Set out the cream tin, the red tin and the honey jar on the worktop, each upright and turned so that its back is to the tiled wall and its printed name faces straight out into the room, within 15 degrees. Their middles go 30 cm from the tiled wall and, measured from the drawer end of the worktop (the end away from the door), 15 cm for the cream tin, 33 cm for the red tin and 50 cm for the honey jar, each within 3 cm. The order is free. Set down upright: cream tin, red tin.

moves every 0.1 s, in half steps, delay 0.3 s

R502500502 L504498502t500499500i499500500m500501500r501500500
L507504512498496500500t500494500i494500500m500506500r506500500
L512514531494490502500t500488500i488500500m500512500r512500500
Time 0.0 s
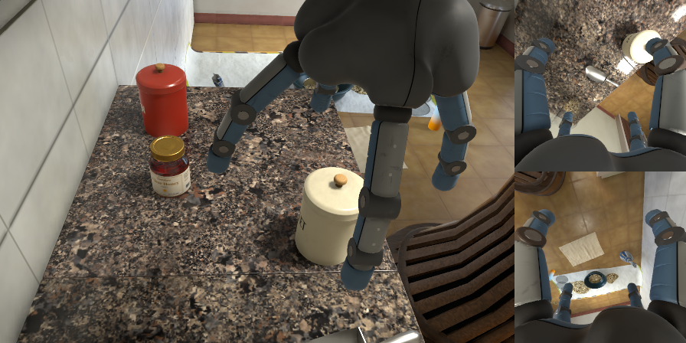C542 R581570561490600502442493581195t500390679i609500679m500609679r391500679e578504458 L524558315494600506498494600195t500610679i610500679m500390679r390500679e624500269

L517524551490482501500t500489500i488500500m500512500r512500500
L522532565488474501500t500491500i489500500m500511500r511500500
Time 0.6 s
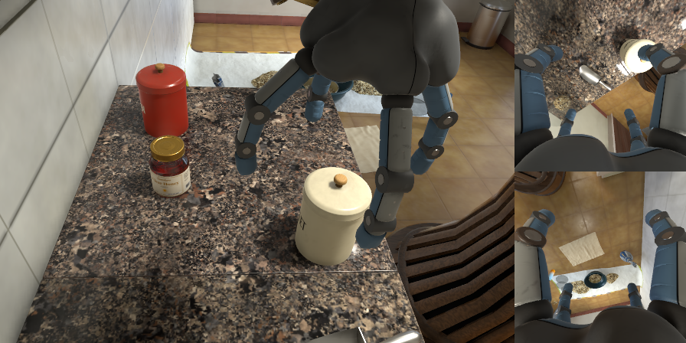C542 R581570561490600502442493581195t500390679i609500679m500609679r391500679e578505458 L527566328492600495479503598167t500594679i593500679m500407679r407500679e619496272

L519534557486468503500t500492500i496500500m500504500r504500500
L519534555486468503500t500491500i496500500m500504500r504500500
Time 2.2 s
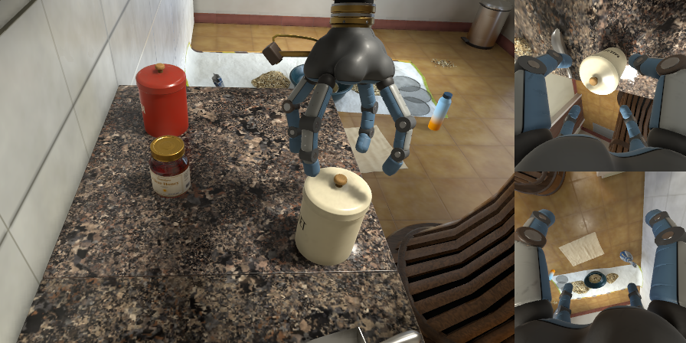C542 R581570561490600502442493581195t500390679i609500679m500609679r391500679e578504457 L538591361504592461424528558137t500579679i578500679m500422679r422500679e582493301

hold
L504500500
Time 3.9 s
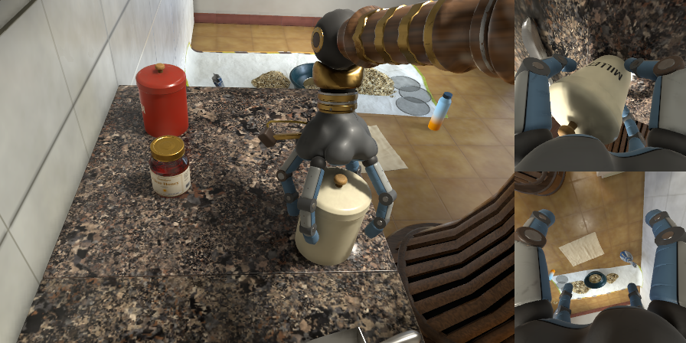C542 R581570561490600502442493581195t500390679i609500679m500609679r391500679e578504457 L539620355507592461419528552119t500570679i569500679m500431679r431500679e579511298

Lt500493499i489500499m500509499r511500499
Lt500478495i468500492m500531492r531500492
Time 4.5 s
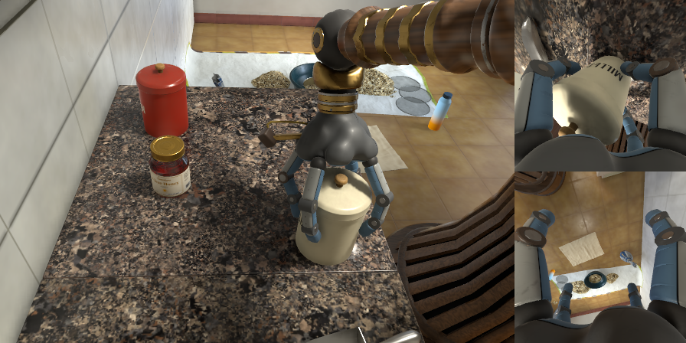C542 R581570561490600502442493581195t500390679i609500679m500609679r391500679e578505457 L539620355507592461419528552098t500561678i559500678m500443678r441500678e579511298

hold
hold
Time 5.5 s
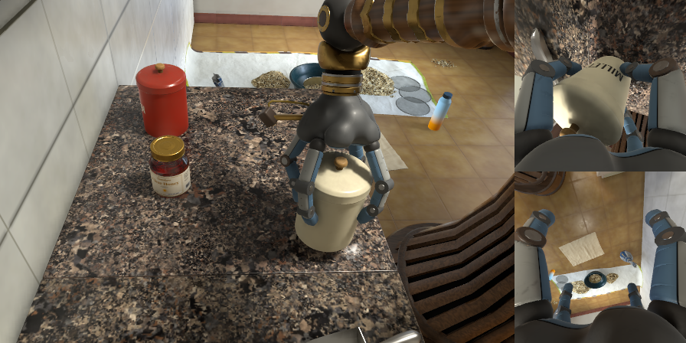C542 R581570561490600502442493581195t500390679i609500679m500609679r391500679e578504457 L537611358501592461428527563096t500560678i558500678m499444678r442499678e579503300

L483484543500536500500
L483488543500536502500
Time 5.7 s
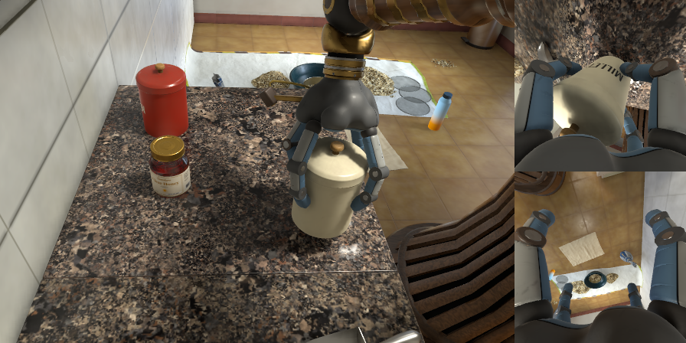C542 R581570561490600502442493581195t500390679i609500679m500609679r391500679e578505457 L535608362496592461437528572096t500560678i558500678m499444678r442500678e578501303

L483490543500536502500
L484492541500536500500r546502481
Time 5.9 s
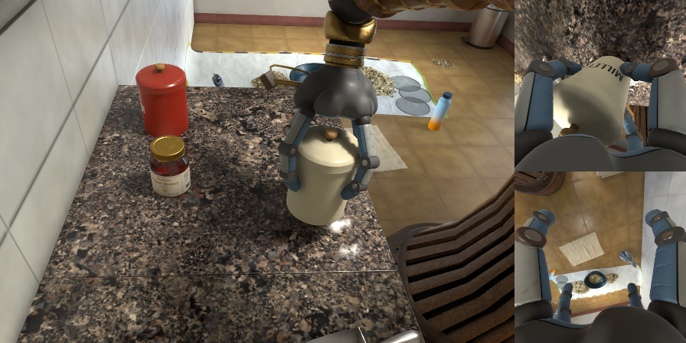C542 R581570561490600502442493581195t500390679i609500679m500609679r391500679e578505457 L533606367491592462448528581096t500560678i558500678m499444678r442500678e576500305

L484492541502536500500
L486494539502536500500
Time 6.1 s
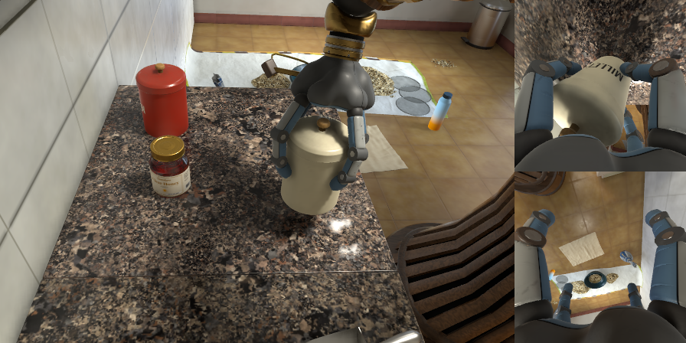C542 R581570561490600502442493581195t500390679i609500679m500609679r391500679e578505457 L531605372485592463459528587096t500560678i558500678m499444678r442500678e574499308

L486496539500538502500
L486496539500538502500
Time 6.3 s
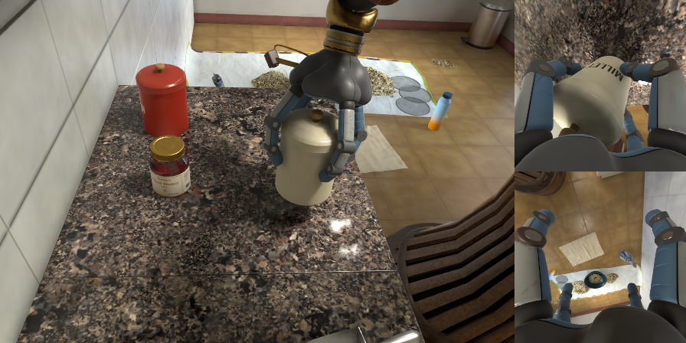C542 R581570561490600502442493581195t500390679i609500679m500609679r391500679e578505457 L528605376481592466472528592096t500560678i558500678m499444678r442500678e573499309

L486496539500536500500
L486496537500536500500
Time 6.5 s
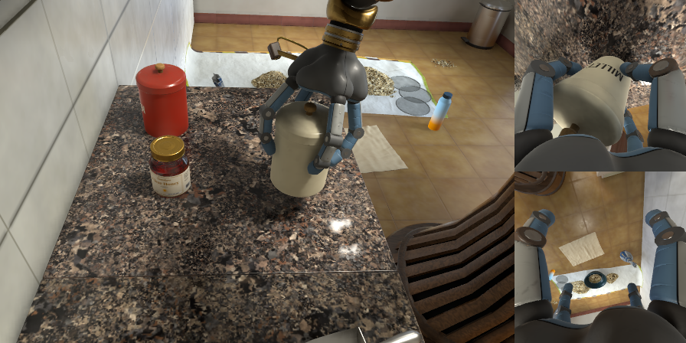C542 R581570561490600502442493581195t500390679i609500679m500609679r391500679e578504457 L526604380476592469485528595096t500560678i558500678m499444678r442500678e572499311

L486496537502536500500
L486496535502536500500
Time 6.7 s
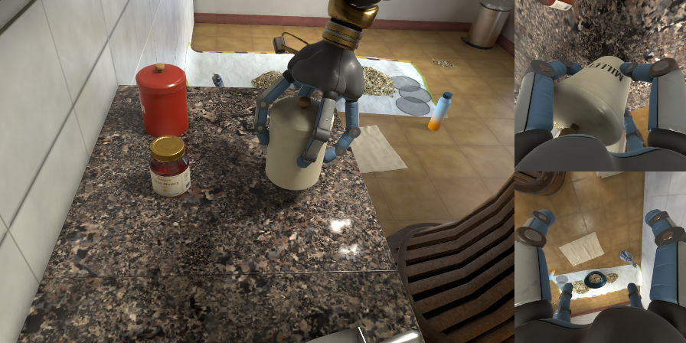C542 R581570561490600502442493581195t500390679i609500679m500609679r391500679e578504457 L524604385472592473499528596096t500560678i558500678m499444678r442500678e572498312

L486496537500536502500
L486496537500536502500
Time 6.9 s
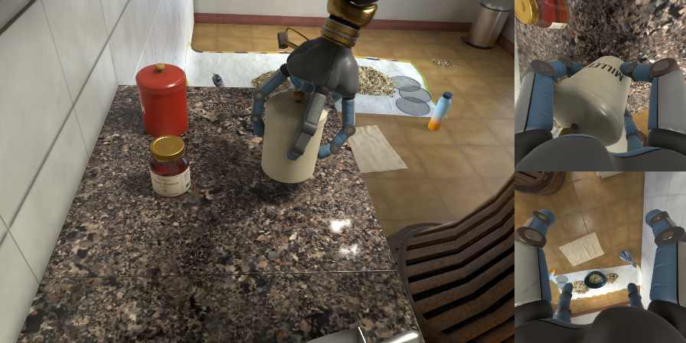C542 R581570561490600502442493581195t500390679i609500679m500609679r391500679e578504457 L522604389468592477512528595096t500560678i558500678m499444678r442500678e571498313

L486496537502538500500
L486496535502538500500
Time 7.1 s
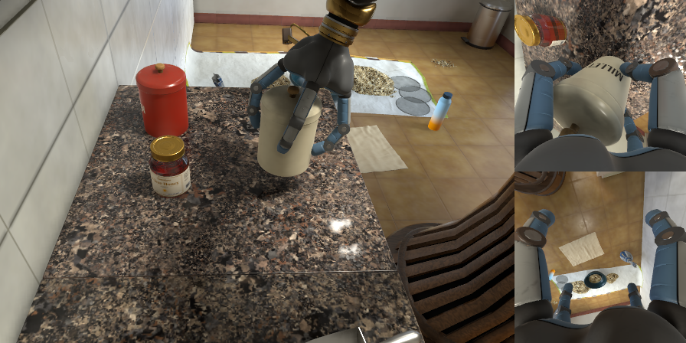C542 R581570561490600502442493581195t500390679i609500679m500609679r391500679e578504457 L520604393466592482525528593096t500560678i558500678m499444678r442500678e571498314

L486496535500536500500t500468490i455499482r546503481
L486496535500536500500
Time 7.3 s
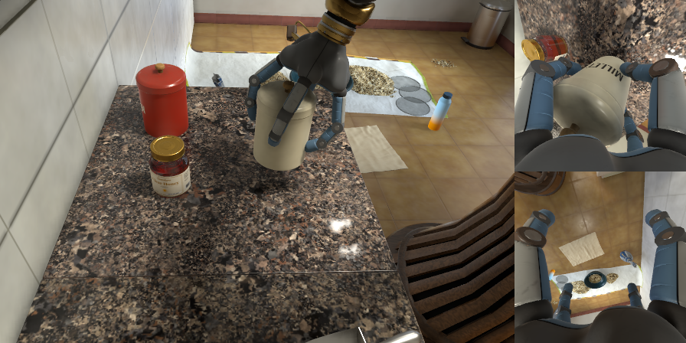C542 R581570561490600502442493581195t500390679i609500679m500609679r391500679e578504457 L518604397463592486538528588096t500560678i558500678m499444678r442500678e571498314

L484496537502536500500
L484496537502536502500
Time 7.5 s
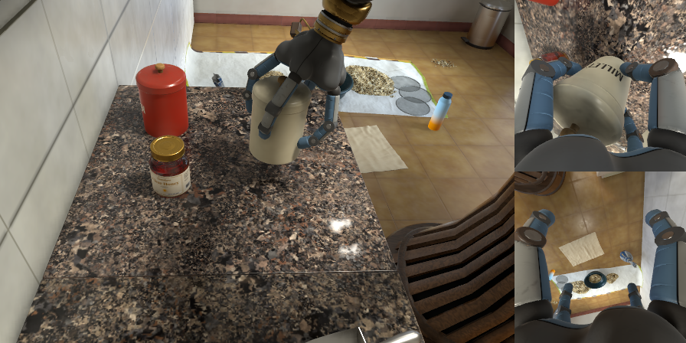C542 R581570561490600502442493581195t500390679i609500679m500609679r391500679e578504457 L516604401462592492550528582096t500560678i558500678m499444678r442500678e570499314

L486496535500536502500
L486498535500536500500
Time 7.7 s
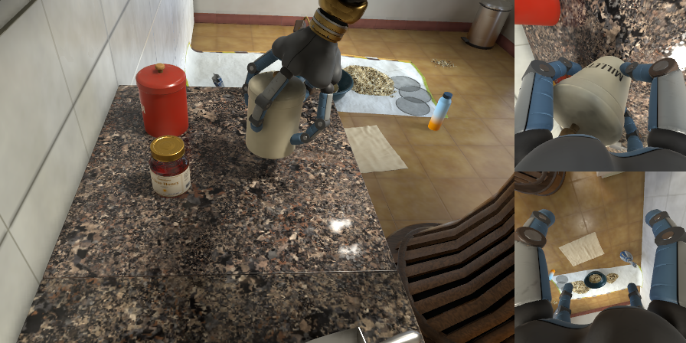C542 R581570561490600502442493581195t500390679i609500679m500609679r391500679e578504457 L514604405461592497561528574096t500560678i558500678m499444678r442500678e570499315

L484498537502536500500
L484498537502538500500
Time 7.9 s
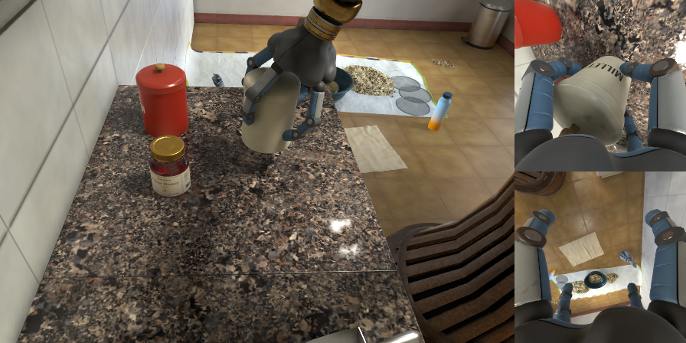C542 R581570561490600502442493581195t500390679i609500679m500609679r391500679e578504457 L512604409461592503571528565096t500560678i558500678m499444678r442500678e569499315

L484498537500538500500
L484498539500536502500
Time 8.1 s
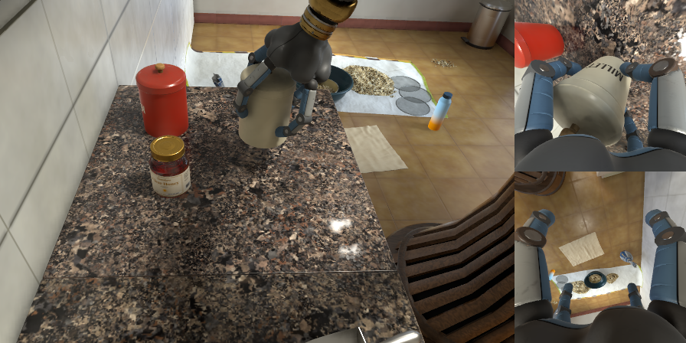C542 R581570561490600502442493581195t500390679i609500679m500609679r391500679e578504457 L510604413462592508579528555096t500560678i558500678m499444678r442500678e569500316

L484498539502536502500
L482500539502536500500
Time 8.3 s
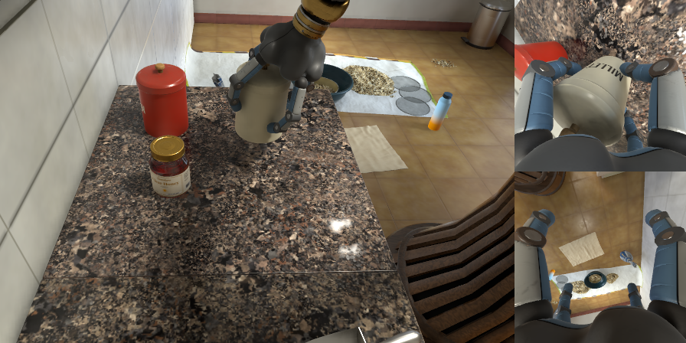C542 R581570561490600502442493581195t500390679i609500679m500609679r391500679e578504457 L508604417464592514586527543096t500560678i558500678m499444678r442500678e568501317

L482500539500536500500
L482502541500536502500
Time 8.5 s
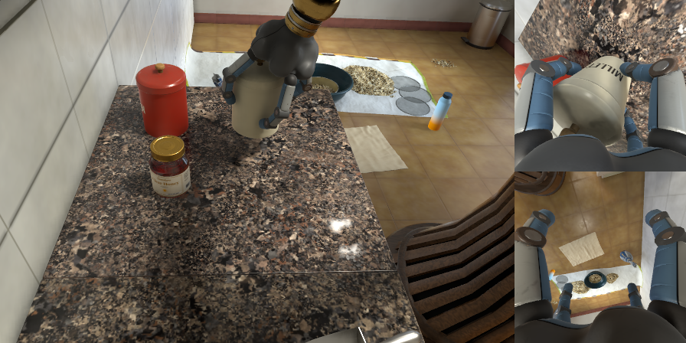C542 R581570561490600502442493581195t500390679i609500679m500609679r391500679e578504457 L506605422466592519591528530096t500560678i558500678m499444678r442500678e567502318

L481504543500536502500
L481508543500536500500i455500482m503544482
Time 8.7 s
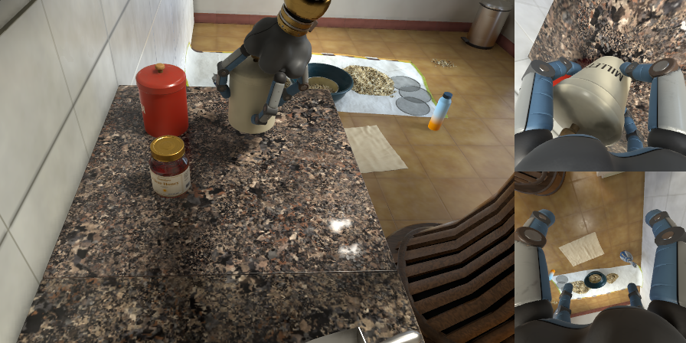C542 R581570561490600502442493581195t500390679i609500679m500609679r391500679e578504457 L504605426469592523595527518096t500560678i558500678m499444678r442500678e565504320

L479510545502536500500
L479512545502536502500
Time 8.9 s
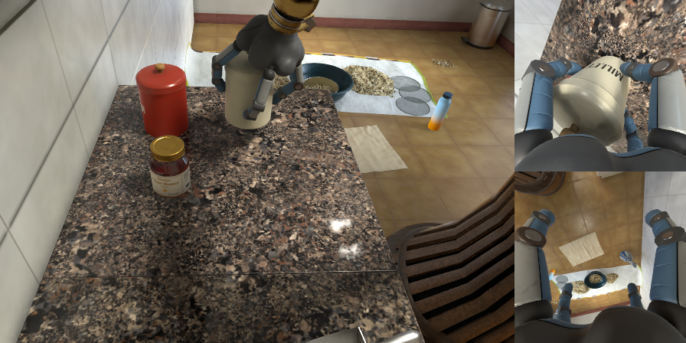C542 R581570561490600502442493581195t500390679i609500679m500609679r391500679e578504457 L502606430472592527596528504096t500560678i558500678m499444678r442500678e564507323

L479516545500536502500
L479518543500536502500
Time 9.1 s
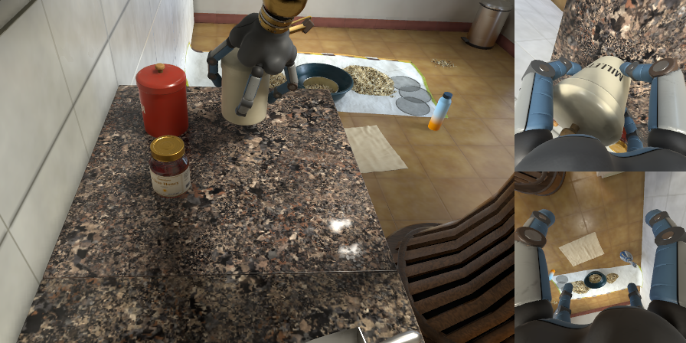C542 R581570561490600502442493581195t500390679i609500679m500609679r391500679e578504457 L499607435477592531596527491096t500560678i558500678m499444678r442500678e561511326

L484516537500528500500
L490512527500520500500
